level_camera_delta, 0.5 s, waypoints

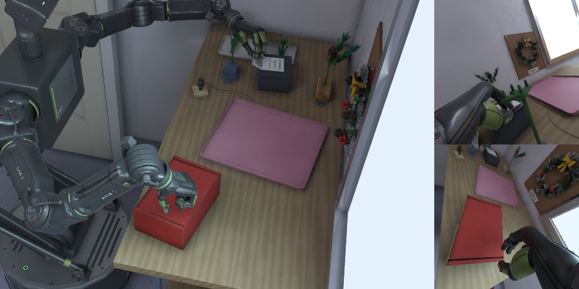R -52 1078 882, -9 99 -9, 82 12 56, 21, tips 15 29 124, 23 65 126, 7 64 126, -10 40 66, -22 39 60. L 191 1140 1612, 29 73 -62, -70 61 38, 0, tips 16 -42 123, 24 -54 125, 6 -60 124, -9 -41 57, -21 -41 52. Base. Camera 2051, 4 70 71, 100 -5 0

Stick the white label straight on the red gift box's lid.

R500500500500500500501t500500501i500500500m500500500r500500500l500500500 L516455502500500500499t499499500i499504499m500498501r499499499l500500500 B500500500
